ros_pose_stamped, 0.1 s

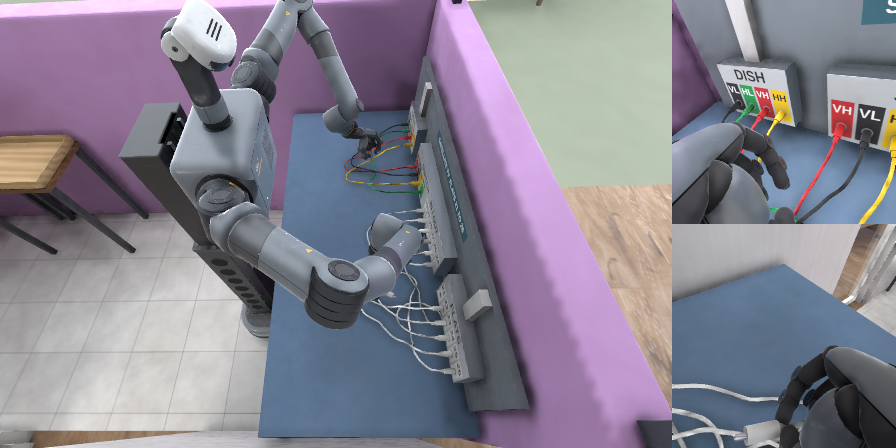R 436 -260 101, 41 -23 -88, -86 -42 -28, 0, tips 14 37 106, 24 51 108, 6 45 63, -14 43 56. L 444 264 138, 25 -33 -91, -67 -74 8, 7, tips 17 -30 107, 25 -62 109, 6 -44 75, -13 -40 66. Base. Camera 333 -569 984, -3 53 -85, 100 -1 -4
right_pose: {position: {x: 0.4356, y: -0.2602, z: 0.1008}, orientation: {x: -0.809, y: 0.536, z: -0.240, w: 0.017}}
right_gripper: {position: 0.0000}
right_thumb: {thumb_x: 0.0142, thumb_y: 0.0372, thumb_z: 0.1065}
right_index: {index_x: 0.0243, index_y: 0.0509, index_z: 0.1085}
right_middle: {middle_x: 0.0056, middle_y: 0.0453, middle_z: 0.0630}
right_ring: {ring_x: -0.0135, ring_y: 0.0425, ring_z: 0.0561}
left_pose: {position: {x: 0.4435, y: 0.2639, z: 0.1380}, orientation: {x: 0.916, y: -0.344, z: 0.176, w: 0.112}}
left_gripper: {position: 0.0065}
left_thumb: {thumb_x: 0.0172, thumb_y: -0.0301, thumb_z: 0.1073}
left_index: {index_x: 0.0254, index_y: -0.0625, index_z: 0.1086}
left_middle: {middle_x: 0.0056, middle_y: -0.0437, middle_z: 0.0750}
left_ring: {ring_x: -0.0131, ring_y: -0.0402, ring_z: 0.0664}
base: {forward: 0.0000, left: 0.0000, turn_left: 0.000}

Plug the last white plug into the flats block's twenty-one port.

right_pose: {position: {x: 0.4849, y: -0.2584, z: 0.0948}, orientation: {x: -0.882, y: 0.412, z: -0.216, w: 0.073}}
right_gripper: {position: 0.0002}
right_thumb: {thumb_x: 0.0197, thumb_y: 0.0505, thumb_z: 0.0996}
right_index: {index_x: 0.0235, index_y: 0.0378, index_z: 0.0990}
right_middle: {middle_x: 0.0056, middle_y: 0.0448, middle_z: 0.0633}
right_ring: {ring_x: -0.0134, ring_y: 0.0424, ring_z: 0.0564}
left_gripper: {position: 0.0067}
left_thumb: {thumb_x: 0.0180, thumb_y: -0.0295, thumb_z: 0.1080}
left_index: {index_x: 0.0250, index_y: -0.0626, index_z: 0.1083}
left_middle: {middle_x: 0.0056, middle_y: -0.0437, middle_z: 0.0753}
left_ring: {ring_x: -0.0134, ring_y: -0.0401, ring_z: 0.0661}
